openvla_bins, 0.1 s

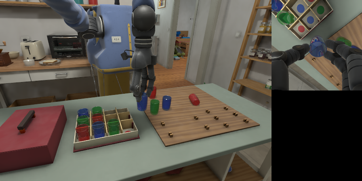R 25 13 561, 0 91 41, 47 -36 80, 33, tips 0 -28 176, 15 28 178, -15 28 178. Base. Camera 404, 1 -91 -42

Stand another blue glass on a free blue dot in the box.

110 129 126 128 128 128 31 128 128 128 128 128 128 128 128 128 128 128 128
